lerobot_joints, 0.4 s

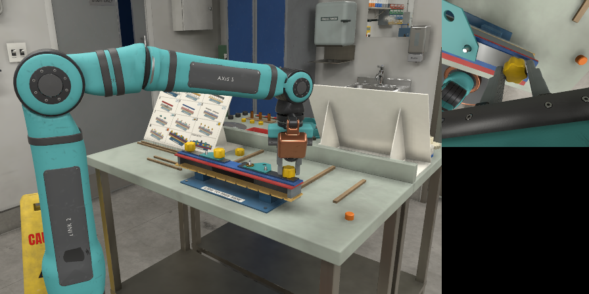R joints 39 -5 105 0 80 119, 477 -343 109, 0 0 -100, 37 -93 0, 35. Base. Camera -461 -635 477, 85 44 -30, 46 -89 -3
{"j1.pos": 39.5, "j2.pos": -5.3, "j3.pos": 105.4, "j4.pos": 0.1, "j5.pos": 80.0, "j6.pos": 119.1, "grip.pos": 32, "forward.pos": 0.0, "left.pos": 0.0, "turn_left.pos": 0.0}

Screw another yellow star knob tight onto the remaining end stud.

{"j1.pos": 39.5, "j2.pos": -5.4, "j3.pos": 105.3, "j4.pos": 0.3, "j5.pos": 80.1, "j6.pos": 167.8, "grip.pos": 23, "forward.pos": 0.0, "left.pos": -0.1, "turn_left.pos": 0.0}
